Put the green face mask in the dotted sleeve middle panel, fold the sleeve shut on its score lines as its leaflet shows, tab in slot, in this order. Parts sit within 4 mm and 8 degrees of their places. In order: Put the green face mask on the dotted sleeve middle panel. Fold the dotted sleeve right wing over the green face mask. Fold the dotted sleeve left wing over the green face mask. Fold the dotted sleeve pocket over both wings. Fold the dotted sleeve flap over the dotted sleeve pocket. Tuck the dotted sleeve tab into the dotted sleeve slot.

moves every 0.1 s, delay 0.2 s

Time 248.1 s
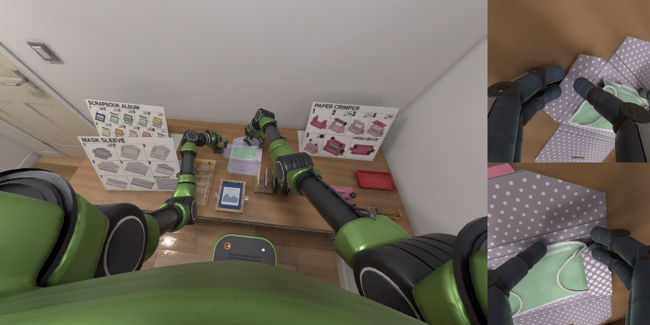C560 R520701393516599496596484476045t500468645i512531647m488531647e545620309 L472700387534591523582459540010t500514645i512487647m488485647e447650281 E506560

L511486498499511500500m500503499
Rm500500499 L514487498499516499500m500504498
L514490498499517499500m500504499
L510493498499512499500m500504499
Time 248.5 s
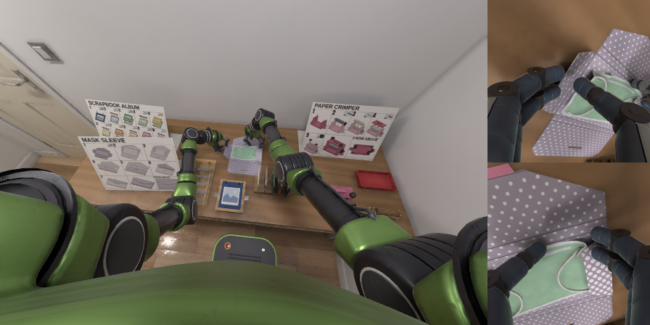C560 R513702397515599496596484475046t500468645i512531647m488531647e538620313 L468696391535591521584459535011t500514645i512487647m488485647e440650286 E506560

hold
Lm500503499
L501499500500501500500
Lm500501500
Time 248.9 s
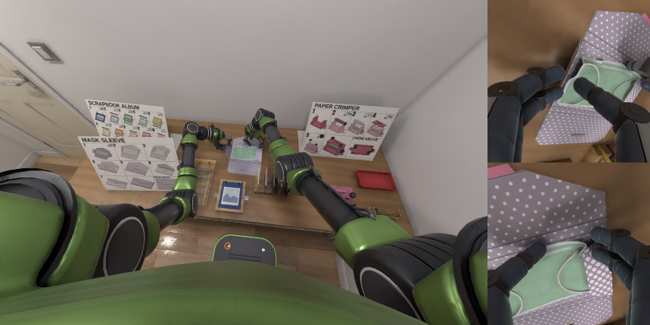C560 R513702397515599496596484475046t500468645i512531647m488531646e538620313 L471693390538591515588459523009t500514645i512487647m488488646e440648291 E506560

hold
hold
Rt500497501 Lm500501500
L501500499m500499500
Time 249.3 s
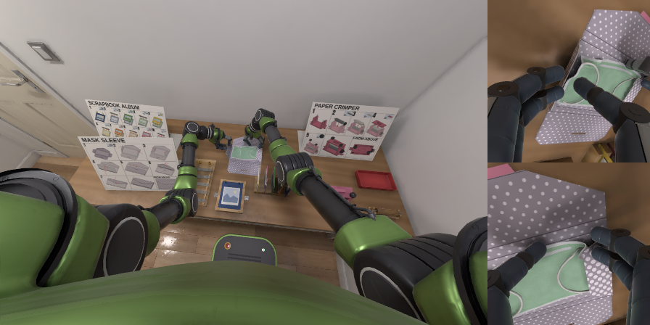C560 R513702397515599496596484475046t500468645i512531647m488531646e538620313 L471693390539591514589459522009t500514645i512487647m488488646e440648292 E506560

L505499498500502500500
L511499497499506500500
L516498496499510501500
L519499496498513502500
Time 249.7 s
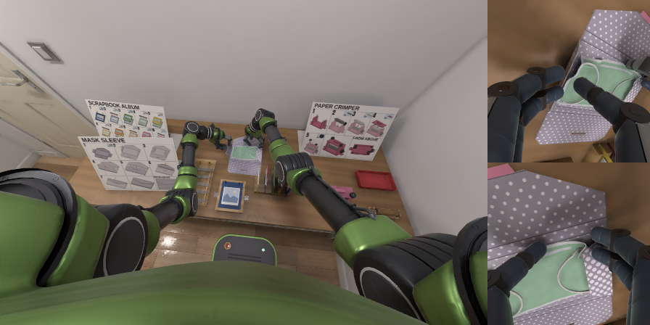C560 R513702397515599496596484475046t500468646i512531647m488532646e538620313 L471693390539591514589459522009t500514645i512487647m488488646e440648292 E506560

L519500497498515503500
L519502497498517504500m500499501
L518505497498517505500
Rm500499500 L517507497499516506500m500499501
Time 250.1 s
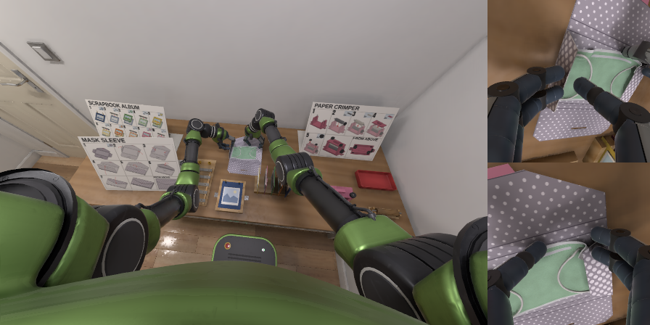C560 R513702397515599496596484475046t500468646i512531647m488532646e538620313 L477693389538592508591461511009t500514645i512487647m488488646e441645296 E506560

L517508497499514507500
L516510497500512508500
L512508497500508509500
L505506498500504509500
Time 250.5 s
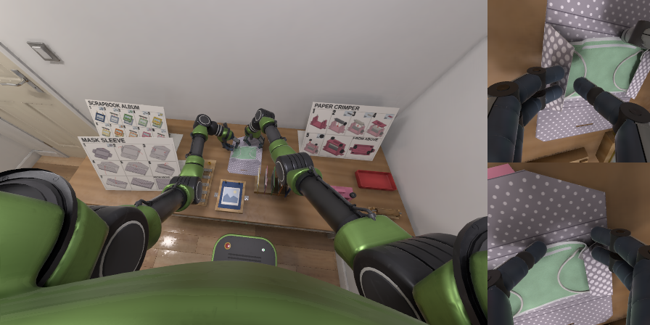C560 R520701393515599496596484476046t500468646i512531647m488531646e545620309 L489695384533594500594467496010t500514645i512487647m488487647e451641298 E506560

Rt500497500m500499501 L499504499501502509500m500500499
L495504500501501509500
L493503500501500509500
L492503500501500508500
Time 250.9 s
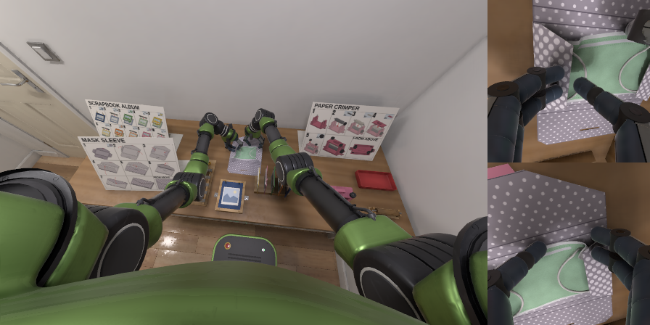C560 R519701393515599496596484476046t500468646i512531647m488531646e545620309 L491697383524597498597476489009t500514645i512487647m488487647e454639300 E506560

L492503500501500507500
L493504500501500507500
Rm500501500 L496503500
hold
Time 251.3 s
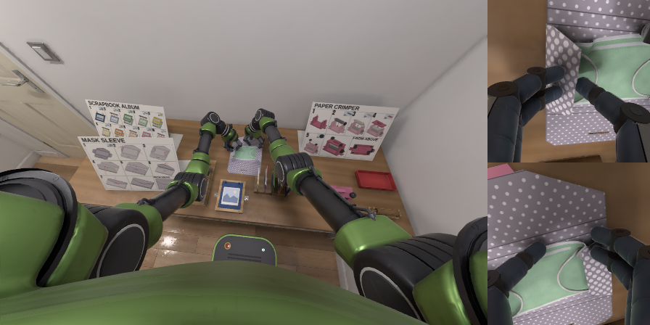C560 R520701393515599496596484476046t500467645i512531647m488530647e545620309 L488699384515599499598485488011t500515646i512487647m488487646e455639300 E506560

Rm500501499
hold
hold
Rt500498501
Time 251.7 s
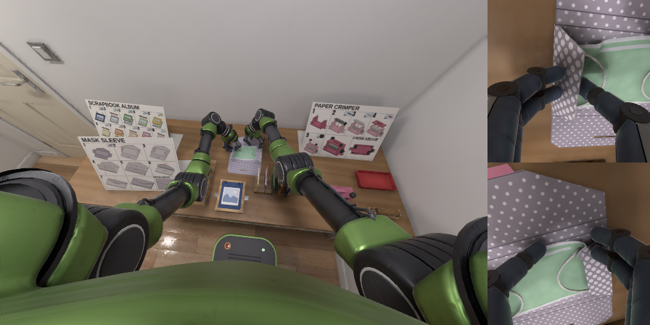C560 R520701393515599496596484476046t500468645i512531647m488531647e545620309 L487699384511599499599489488010t500514645i512487647m488487646e455639300 E506560

hold
Li500499500
L499498499
L498497499
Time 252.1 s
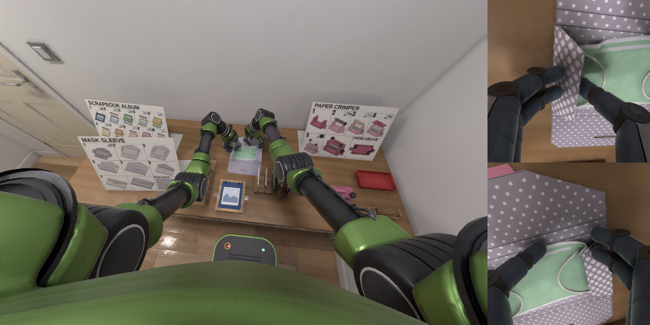C560 R520701393515599496596484476046t500468645i512531647m488531646e545620309 L487699384511599499599489488010t500514645i512487647m488487646e455639300 E506560

L497495499500500502500
L496492499501500504500
L496490500501500505500i500501500m500501500
L497489499501500506500
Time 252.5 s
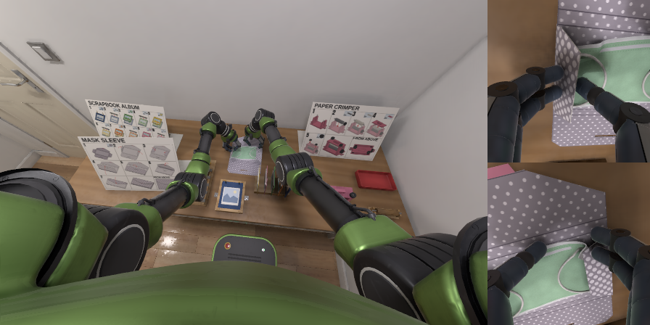C560 R519701393515599496596484476046t500468646i512531647m488531646e545620309 L487699384510599499599490488011t500514645i512486647m488486646e455640300 E506560

L498488500501500506500
L499489499500500506500
L500490499500500505500
L502492499500500505500
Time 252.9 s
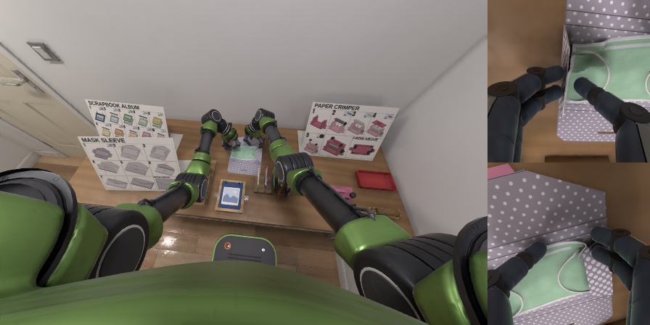C560 R520701393515599496596484476046t500468646i512531647m488531646e545620309 L485696384504600500599496488010t500514645i512487647m488487646e456640300 E506560

hold
hold
hold
hold
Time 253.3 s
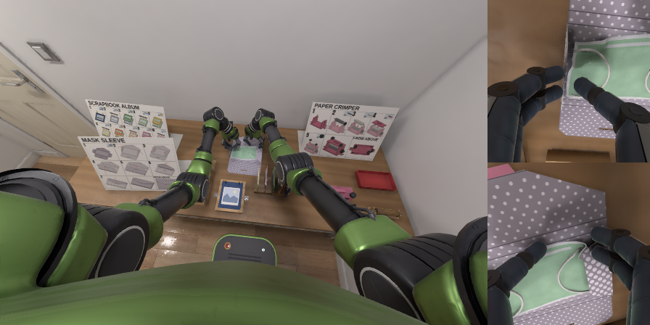C560 R520701393515599496596484476046t500468646i512531647m488531646e545620309 L485693384499600500599501488010t500514645i512487647m488487646e457640300 E506560

L497503497503500503500
Rt500497501 L494507496505500505500
L492510496507500508500
L491510498507499510500
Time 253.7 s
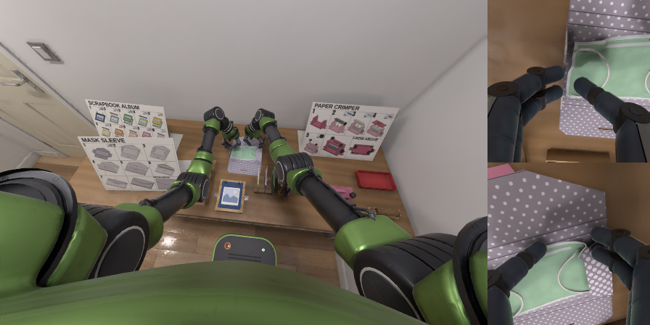C560 R519701393515599496596484476046t500468646i512531647m488531646e545620309 L485693384497600501599503488010t500514645i512487647m488487646e457640299 E506560

L491512498505499511500
L492512500504499510500
L493511500502500509500
L495510500501500507500
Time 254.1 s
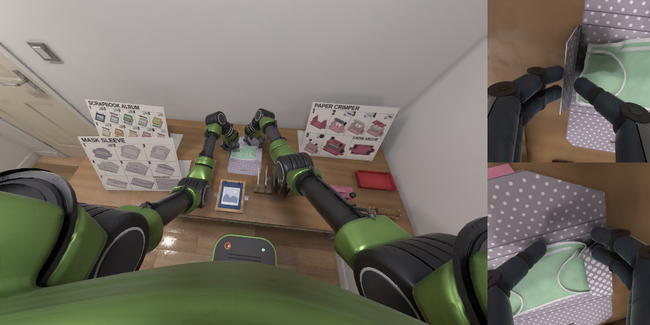C560 R513702397515599496596484475046t500468646i512531647m488531646e537621313 L475697388488599508599513489010t500514645i512487647m488487646e450643300 E506560

L497508499501500506500
Rt500498500m500499501 L498507499
L500506499
L500504499
